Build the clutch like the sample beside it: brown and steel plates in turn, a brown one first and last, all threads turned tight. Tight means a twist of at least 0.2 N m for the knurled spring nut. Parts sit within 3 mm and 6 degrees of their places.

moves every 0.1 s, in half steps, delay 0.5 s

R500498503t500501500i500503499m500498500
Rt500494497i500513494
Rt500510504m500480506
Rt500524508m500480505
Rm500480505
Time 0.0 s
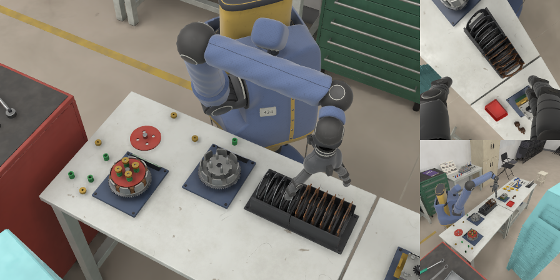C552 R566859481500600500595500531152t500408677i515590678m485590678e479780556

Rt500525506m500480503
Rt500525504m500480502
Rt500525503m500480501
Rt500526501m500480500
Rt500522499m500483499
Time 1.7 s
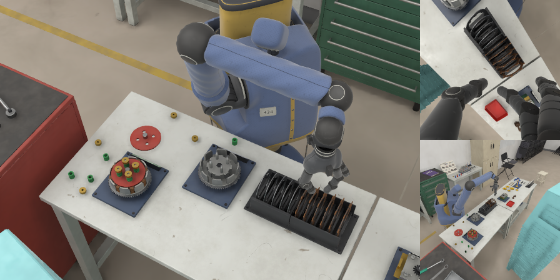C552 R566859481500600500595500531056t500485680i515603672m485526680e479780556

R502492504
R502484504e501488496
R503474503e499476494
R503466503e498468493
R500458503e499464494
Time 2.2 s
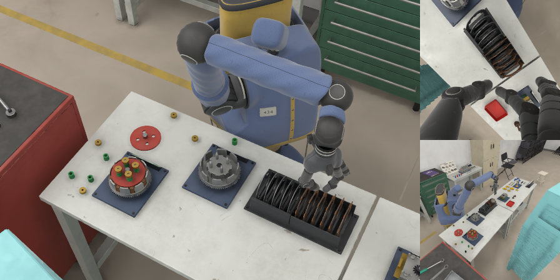C552 R566859482500600500595500531046t500494674i515603672m485523679e479780556

R500450503e503458500
R502442504e507456504
R502450504e506460499
R502456501e503462497
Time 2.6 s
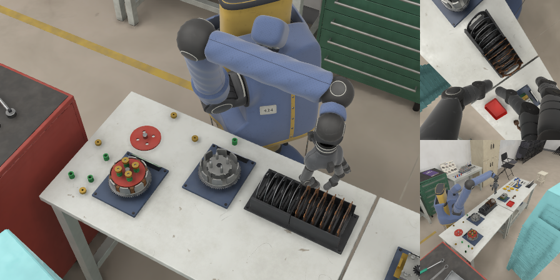C552 R566855482500600500595500531046t500494674i515603672m485523679e479777556

R502462501e499462494
R502458504e499462494
R502456504e501460496
R502454504e503460497
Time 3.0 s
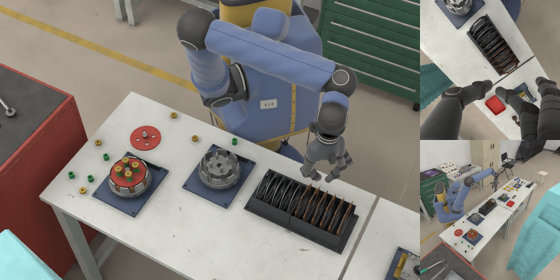C552 R566844482500600500595500531046t500494674i515603672m485523679e480768557

R502456504e501460496
R502458504e498462493
R500458503e499462494
R502458501e501462496
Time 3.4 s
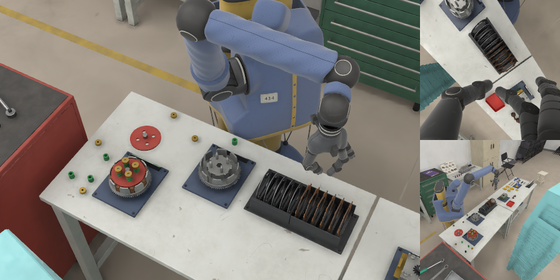C552 R566836482500600500595500531046t500494674i515603672m485523679e480759557

R503456503e503460497
R502456504e499462494
R502456504e499462494
R500460503e499462494
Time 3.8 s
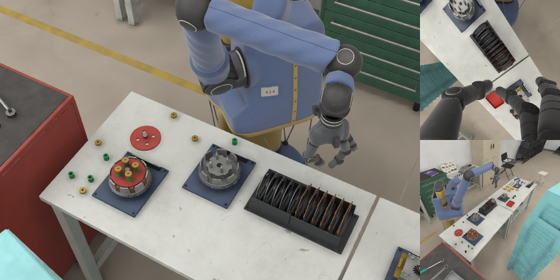C552 R566827482500600500595500531046t500494674i515603672m485523679e480750557

R502458504e499462494
R502458504e499462494
R503456503e503460497
R502454504e503460497
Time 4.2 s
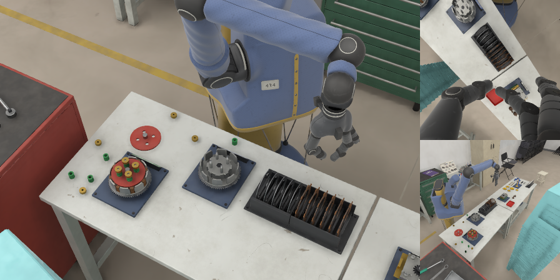C552 R566818482500600500595500531046t500494674i515603672m485523679e480741557

R502456504e499462494
R500458503e499462494
R500458503e501462496
R502460504e499462494
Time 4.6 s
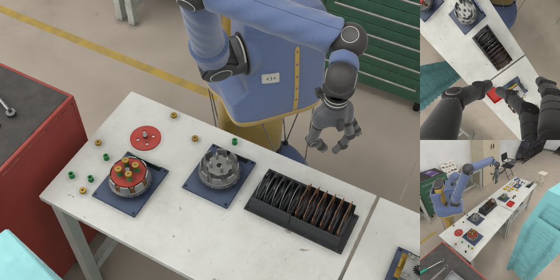C552 R566809482500600500595500531046t500494674i515603672m485523679e480733557

R503464503e496464489
R503474503e495472488
R502486504e496486492
hold
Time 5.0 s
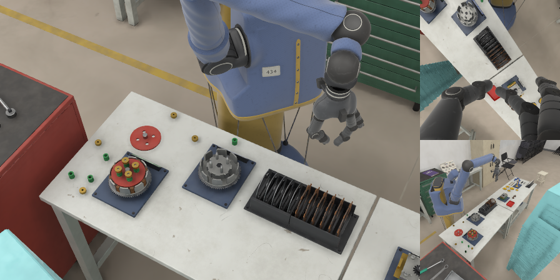C552 R566800482500600500595500531046t500494674i515603672m485523679e480724557

hold
hold
B499502498
B497507493
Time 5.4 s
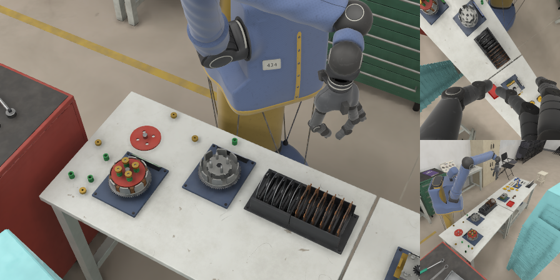C552 R566794482500600500595500531046t500494674i515603672m485523679e479716556

B495514486
B493521479
B490527473
B488532468
B486538462
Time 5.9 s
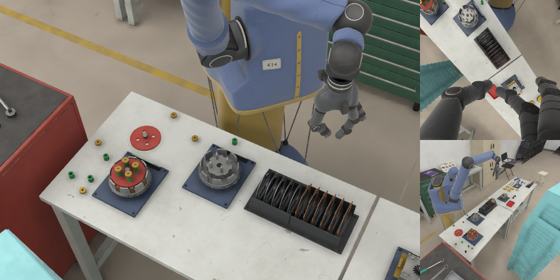C552 R566794482500600500595500531046t500494674i515603672m485523679e479715557

B485543457
B484548452
B482552448
B480557443
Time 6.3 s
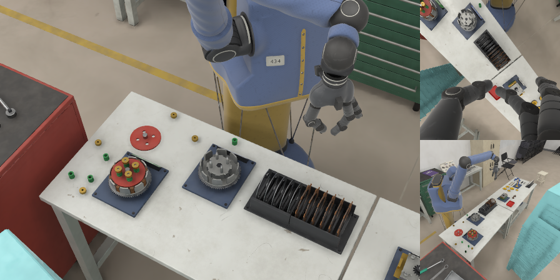C552 R563794486500600500597500525046t500494674i515603672m485523679e481715566

B480560440
B479563437
R503498500 B478565435
B478567434
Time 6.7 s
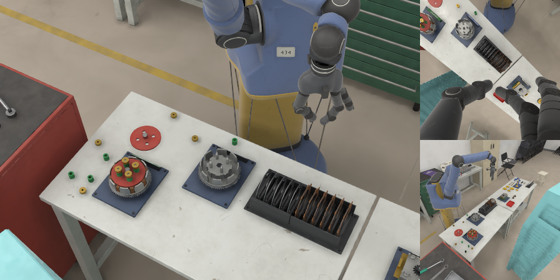C552 R557794496500600500599500513046t500494674i515603672m485523679e486715586

B478569432
B478569431
B477569431
B477568432
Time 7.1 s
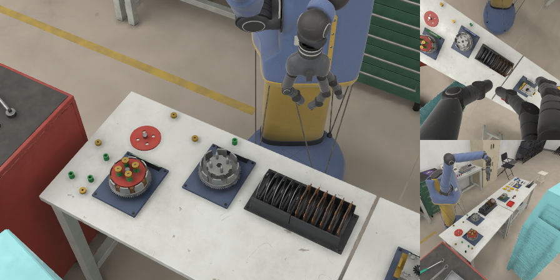C552 R551794512500600500600500494046t500494674i515603672m485522679e497715612

B478568433
B479565436
B479563437
B480560441
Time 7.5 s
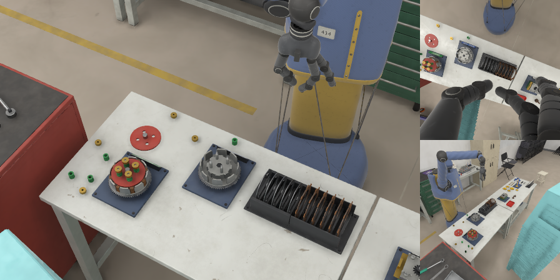C552 R548794530500600500597500474046t500494674i515603672m485522679e516715639

B481557444
B483552448
B484548452
B485542458
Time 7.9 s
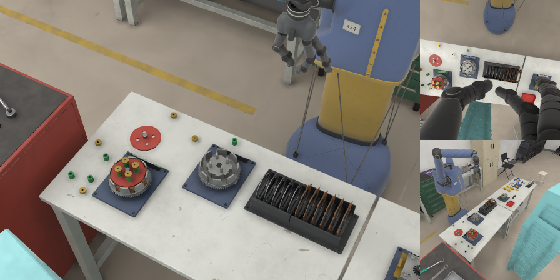C552 R548794546500600500591500457046t500494674i515603672m485522679e539715662

B486537463
B488532468
B491526474
B493519481
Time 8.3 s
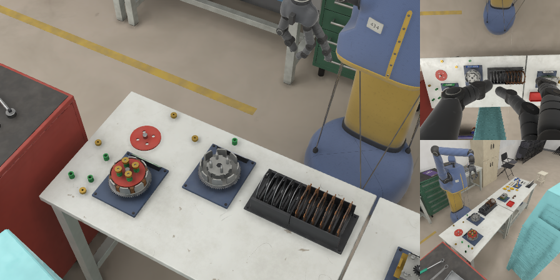C552 R551794562500600500582500442046t500494674i515603672m485522679e562715677

B495513487
B498506493
hold
hold
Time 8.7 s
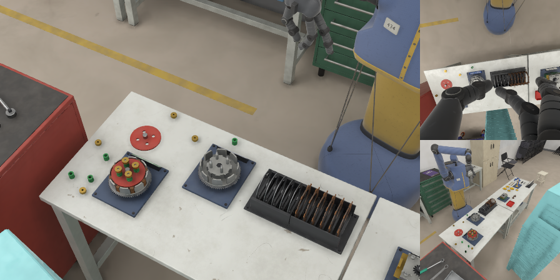C552 R555794573500600500573500432046t500494674i515603672m485522679e578715685

hold
hold
R509518486
R509546471499496502500
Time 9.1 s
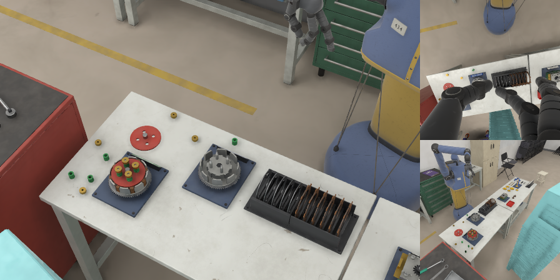C552 R557794577500600500570500429046t500494674i515603672m485522679e585715688

R507574457497486503500
R509588448493476505500e440536484
R514598442488464508500e436540489
R519602440484456510500e436542489
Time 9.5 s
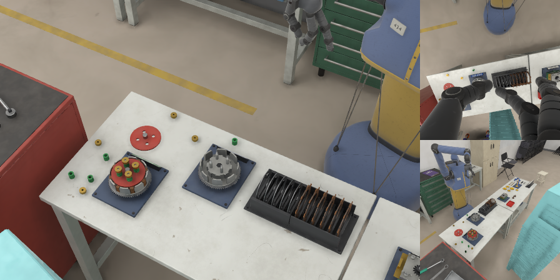C552 R557794577500600500570500429046t500494674i515603672m485522679e585715688

R517606439483450512500e439544486
R514606439483448512500e443546481
R515608437483448512500e445548475
R515608437481448510500e448548472
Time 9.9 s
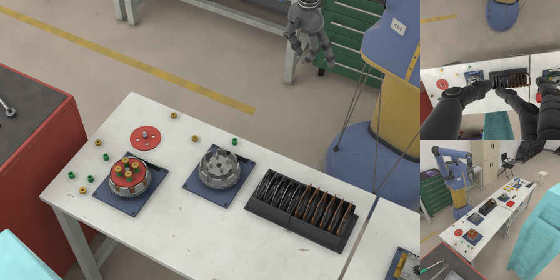C552 R558809568498600498577500436046t500494674i515603672m485522679e576721683

R515606437481448510500e450548469
R514606439483448512500e453552463
R514606439483448512500e454556459
R513606438483450512500e453560456
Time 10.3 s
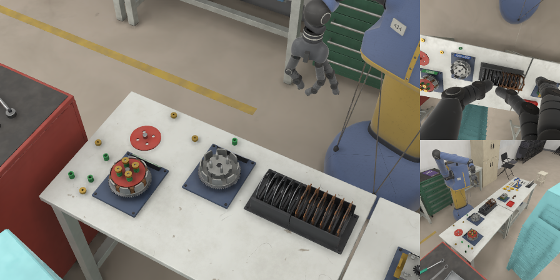C552 R560832555493599486594502466046t500494674i515603672m485522679e565729678

R513606438483454512500e456564450
R513606438484458510500e461568444
R514602439489470507500e470568436
R515592445492482504500e477566434
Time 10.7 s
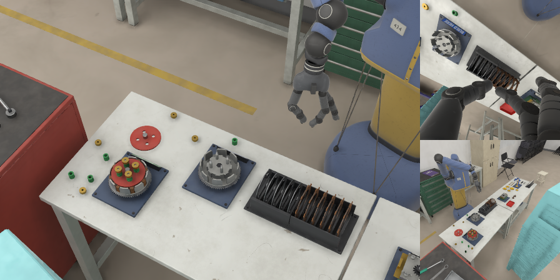C552 R563856540493596473600508504046t500494674i515603672m485522679e556738670

R514570455e472566449
R513550469e467566465
R507524485e477546484
Re488522495
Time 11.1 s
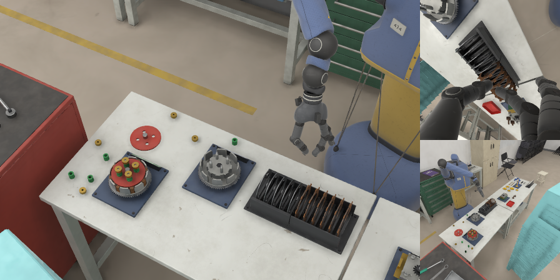C552 R565879526497592461592518535046t500494674i515603672m485522679e549751657

hold
hold
R492510491502498501500e481530495
R482520485e468552492
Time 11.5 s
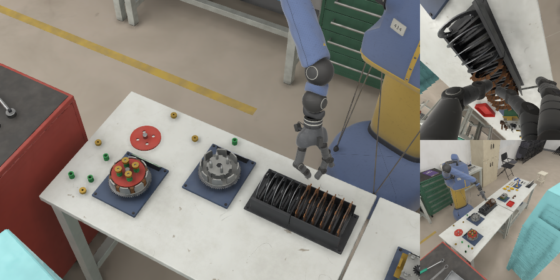C552 R568896516499591458588521542046t500494674i515603672m485522679e544764646

R483528486e475548490
R490524490
R499522492
R499518492
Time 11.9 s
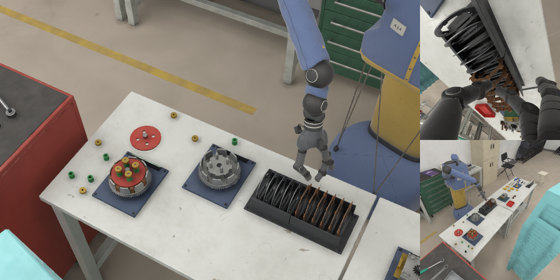C552 R568897516499590457588521542046t500494674i515603672m485522679e543766646

R501512496
R501504498
hold
hold
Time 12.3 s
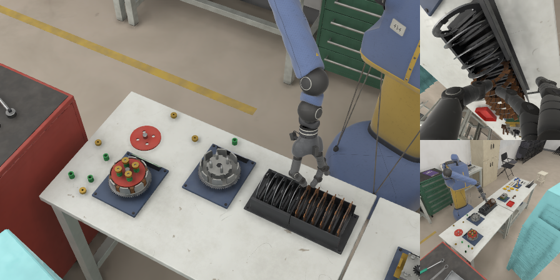C552 R564902513499591458588520543046t500494674i515603672m485522679e539774643

Rt500510494m500483494
hold
Rt500508495m500483493
Rt500508495m500483492
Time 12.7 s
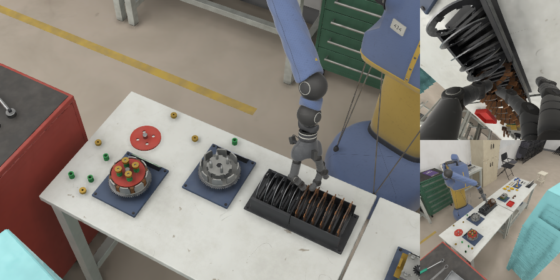C552 R564905512499591458588521543046t500494674i515603672m485522679e538776642

Rt500510494
Rt500512494
Rt500513493
Rt500514492
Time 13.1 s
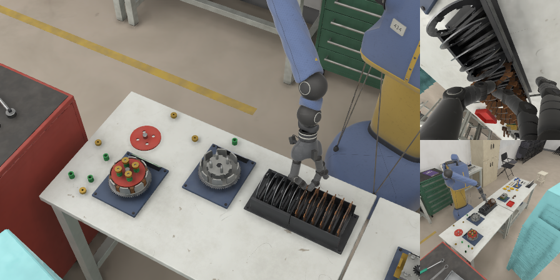C552 R564905512499591458588521543036t500500670i515603672m485514676e538776642

Rt500514492
hold
hold
R503484500
R503468500
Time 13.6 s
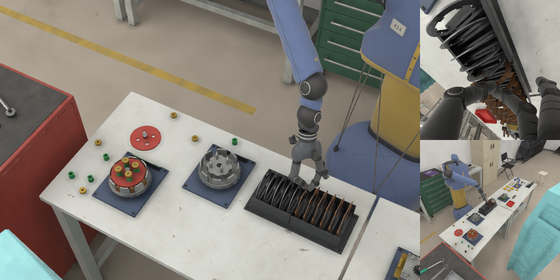C552 R564905512499591458588521543034t500502670i515603672m485513675e538776642

R502450501
R504436501e511470515
R504412498e517456520
R502392501e520450527
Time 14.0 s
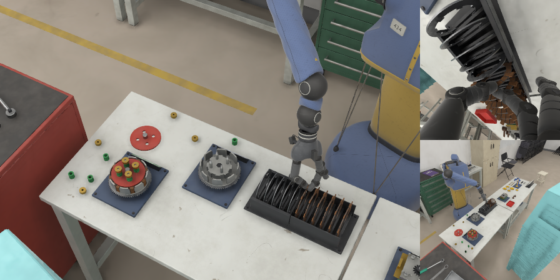C552 R564905512499591458588521543032t500504669i515603672m485514676e538776642

R488388508e515452536
R473400517500496503500e511456543
R453424531502486517500
R439450545502474533500
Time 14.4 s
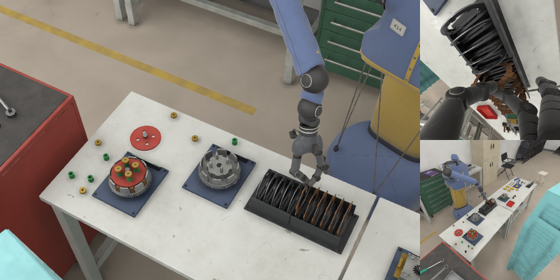C552 R564896512499591458588521543032t500504669i515603672m485515676e540771645

R435476550500460547500e497480544
R438498553501452558500e487494544
R438514555500448565500e463524547
R440522557500448565500e439550558
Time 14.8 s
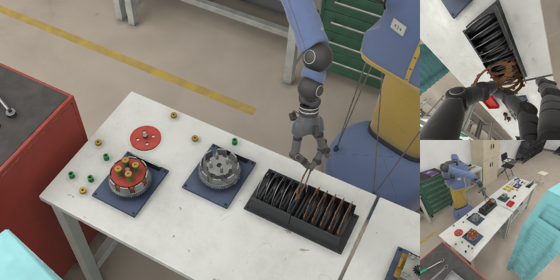C552 R561874514499591458587522544032t500504669i515603672m485515676e543759653

R436534559500448565500e427570567
R436538559500448562500e438560571
R440542557501452558500e452548574
R447540552499456554500e455548577
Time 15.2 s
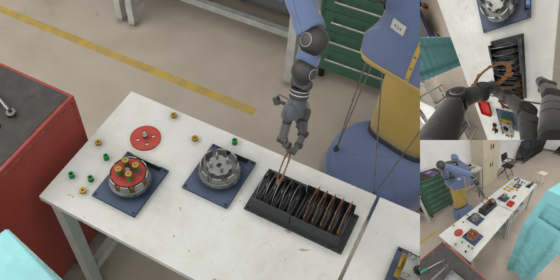C552 R546868524482587455561546564032t500504669i515603672m485515676e544753664

R448542548499460548500e452560583
R445540545498466543500e452570590
R443542546499468538500e455578595
R439548545499474530500e459580593
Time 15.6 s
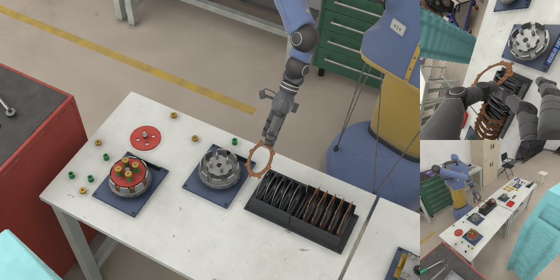C552 R533873535464576445513562577032t500504669i515603672m485515676e531764678

R432552545499486517500
R441550537499494507500e470578571
R461544525e472582555
R479530513e479564537
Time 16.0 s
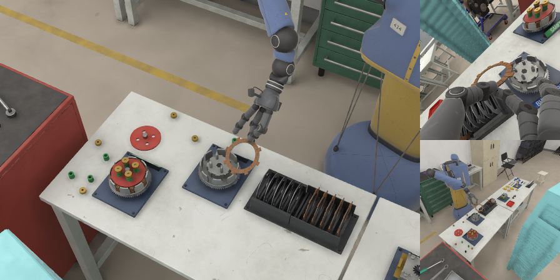C552 R518883546457559431460556573032t500504669i515603672m485515676e522775695

R493510505
hold
hold
hold
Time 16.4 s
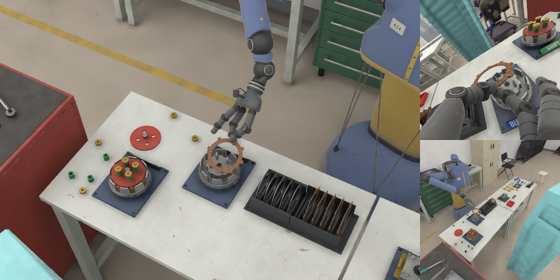C552 R504894556457552426444548567032t500504669i515603672m485515676e515790712

R503498500
R503502500
R497514500504502498500e493524499
R493526499508502496500e488540498
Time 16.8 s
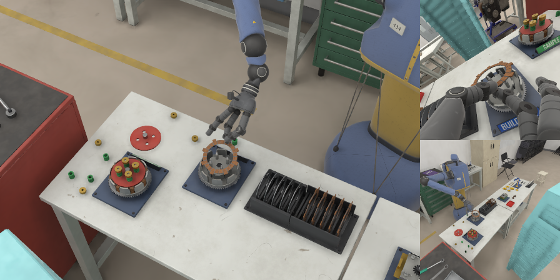C552 R501898558457552426443548567032t500504669i515603672m485515676e513797716

R496532499507502498500e485556503
R500530500e484564510
R503530503e486566514
R504526501e489560514
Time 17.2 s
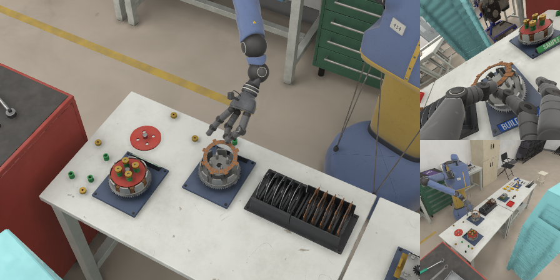C552 R501899558457552426444549567032t500504669i515603672m485515676e513798716

R503514500e494536511
Re498516506
hold
hold
